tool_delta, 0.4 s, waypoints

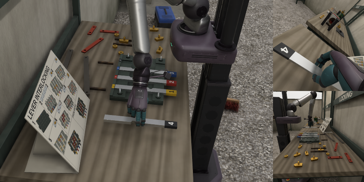R 62 871 966, 0 100 0, -10 0 -99, 24, tips 15 27 124, 24 67 125, 7 67 125, -10 41 58, -21 40 53. Base. Camera 951, 3 60 80, 100 -5 0

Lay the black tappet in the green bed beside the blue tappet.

R500372486500500500485t503528490i498486496m499486494r500501498l500501498
